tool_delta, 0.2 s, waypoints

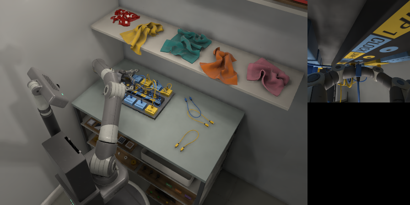R -136 1325 1358, 81 58 -6, 13 -8 99, 6, tips 0 -17 157, 30 127 155, 0 12 159, -30 121 161. Base. Camera 1381, 0 74 67, 100 0 0

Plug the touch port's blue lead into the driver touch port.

R499500499500506500503t500497500i500500500m500502500r500501500 B500500500
